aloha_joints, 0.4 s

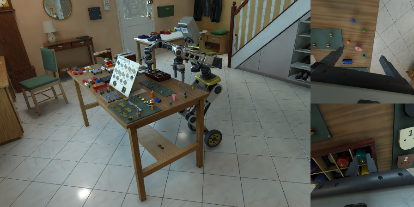R joints 114 56 -109 106 -76 89 36, 422 -260 861, -2 0 -100, 19 -98 0, 25. L joints 127 66 -104 88 -76 110 -157, 419 401 982, 0 0 -100, 0 100 0, 110. Torso joints 253. Base. Camera 1158 1874 1609, -30 -84 -45, -92 37 -8
[2.209, 1.152, -1.809, 1.533, -1.323, 1.926, -2.746, 1.00, 1.991, 0.983, -1.895, 1.855, -1.326, 1.552, 0.635, 0.23, 0.253, 0.000, 0.000, 0.000]

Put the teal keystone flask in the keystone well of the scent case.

[2.209, 1.152, -1.809, 1.533, -1.323, 1.926, -2.746, 1.00, 1.989, 0.984, -1.896, 1.855, -1.328, 1.550, 0.635, 0.38, 0.253, 0.000, 0.000, 0.000]
